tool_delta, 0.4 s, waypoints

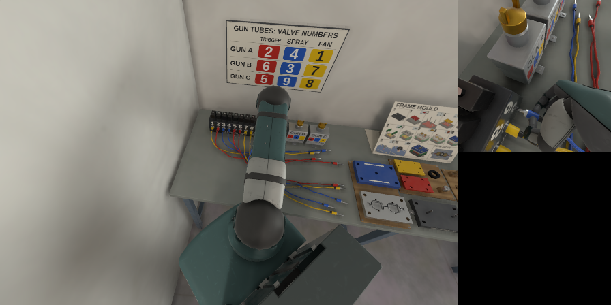R 157 911 744, -49 69 53, 75 64 -15, 1, tips 17 34 106, 18 57 108, 7 45 63. Base. Head -37 55. Camera 953, 0 82 57, 100 0 0

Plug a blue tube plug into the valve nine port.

R506498503500500500499t505528480i507474478m500500500 B500500500
